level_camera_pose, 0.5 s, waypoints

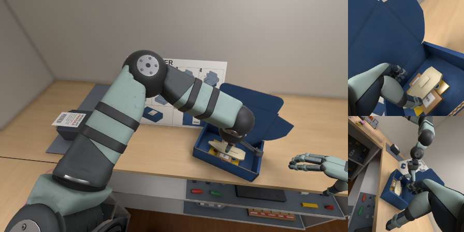R 361 429 168, -19 97 18, -71 -26 66, 81, tips 12 -10 103, 18 89 104, 3 89 106, -11 90 102. L 211 514 340, 0 100 -1, -47 -1 -88, 62, tips 13 -2 105, 18 -77 106, 3 -77 105, -11 -77 102. Base. Head 28 47. Camera 1413, 0 73 68, 100 0 0
R590607292481597518429474566081t500500500i500500500m500500500r500500500 L553629335500600499453499412062t500500500i500500500m500500500r500500500 B500500500 E500500

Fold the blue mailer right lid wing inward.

Ri500500501 L553616335500600499453499412063
